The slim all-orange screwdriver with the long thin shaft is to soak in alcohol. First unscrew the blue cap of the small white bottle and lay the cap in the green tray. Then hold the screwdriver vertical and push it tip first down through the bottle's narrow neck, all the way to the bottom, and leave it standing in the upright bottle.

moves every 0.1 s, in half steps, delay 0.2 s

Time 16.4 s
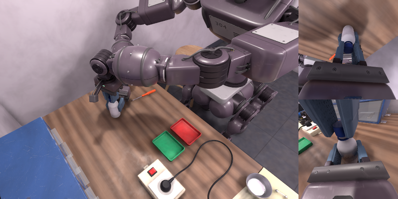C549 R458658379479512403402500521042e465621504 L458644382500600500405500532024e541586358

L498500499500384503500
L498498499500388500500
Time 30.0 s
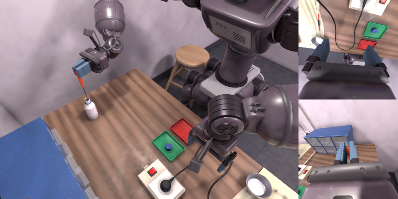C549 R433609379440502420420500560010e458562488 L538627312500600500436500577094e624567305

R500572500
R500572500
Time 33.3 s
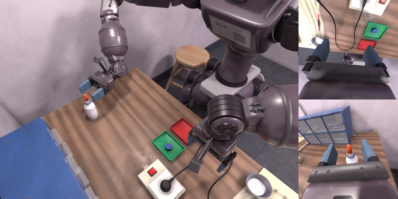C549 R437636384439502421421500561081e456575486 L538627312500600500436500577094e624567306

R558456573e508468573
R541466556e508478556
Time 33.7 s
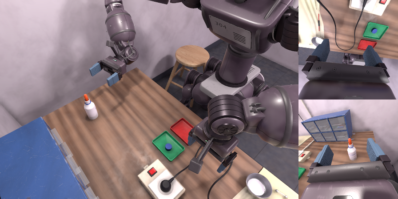C549 R448626399439502421421500561093e458568500 L538627313500600500436500577094e624567305

hold
R500498500
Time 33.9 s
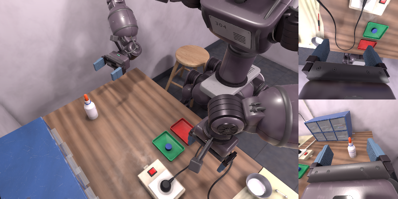C549 R450625402439502421421500561093e458568502 L538627312500600500436500577094e624567305

hold
hold
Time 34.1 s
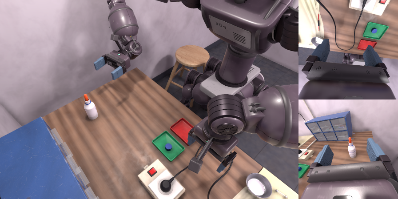C549 R450625402439502421421500561093e458568502 L538627313500600500436500577094e624567305

hold
hold
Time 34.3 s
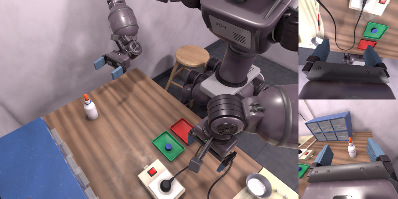C549 R450625402439502421421500561093e458568502 L538627312500600500436500577094e624567305

hold
hold
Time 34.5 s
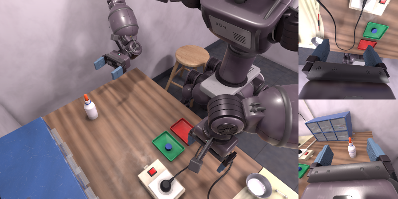C549 R450625402439502421421500561093e458568502 L538627312500600500436500577094e624567305

hold
hold
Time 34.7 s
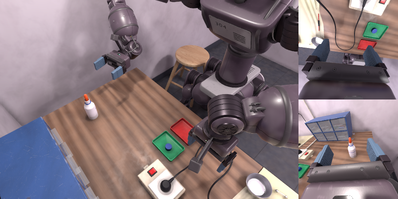C549 R450625402439502421421500561093e458568502 L538627312500600500436500577094e624567305

hold
hold
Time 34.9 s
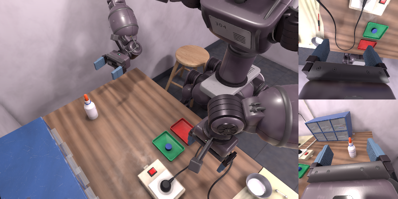C549 R450625402439502421421500561093e458568502 L538627312500600500436500577094e624567305

done
